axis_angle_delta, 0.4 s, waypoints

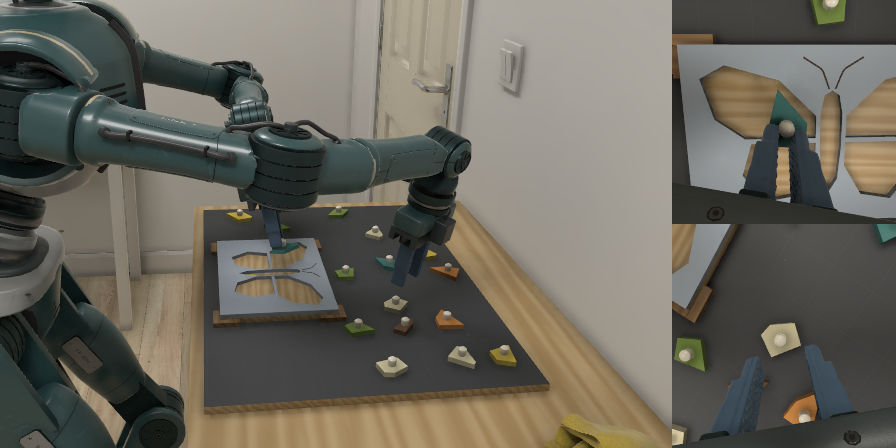R 558 -102 77, -16 15 -98, 69 73 0, 36. L 366 64 71, 20 -4 -98, -21 -98 -1, 11. Base. Camera 281 -1110 571, 15 92 -37, 99 -14 4

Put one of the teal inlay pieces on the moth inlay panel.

right position: 0.0 0.0 0.0
left position: 0.5 -1.6 -0.2; rotation: 0.01 0.00 1.00 10.7; gripper: 0.0
base: 0.0 0.0 0.0
